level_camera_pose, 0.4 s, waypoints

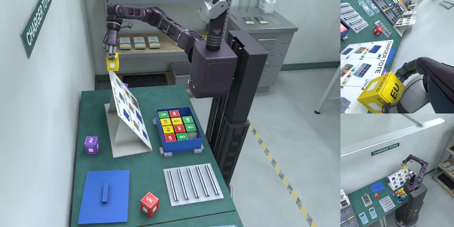R -241 624 1143, -18 98 -4, 6 -3 -100, 46, tips 13 10 105, 20 68 105, 6 68 105, -9 36 47, -18 35 43. Base. Camera 998, 4 65 76, 100 -6 0
R440656536482598496506497400046t500500500i500500500m500500500r500500500l500500500 B500500500

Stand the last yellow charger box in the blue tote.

R440656536482598496506497400031t501525495i500488499m500487497 B435589500
